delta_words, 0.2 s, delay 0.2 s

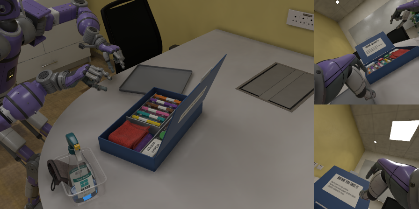R -210 575 1001, 88 46 -14, 44 -88 -19, 25, tips 15 19 124, 15 75 125, 7 43 75, -10 40 66. L -219 702 1359, 34 86 -38, -73 50 48, 42, tips 15 -8 124, 15 -86 126, 6 -44 75, -10 -40 66. Base. Camera 847, -2 56 83, 100 4 0

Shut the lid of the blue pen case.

R right 2 down 15 away 3 tipaway 2 cw 8 tipleft 13 open 1t500500500i500499500r500500500 L right 0 close 1t500499500i500500500m500500500r500500500
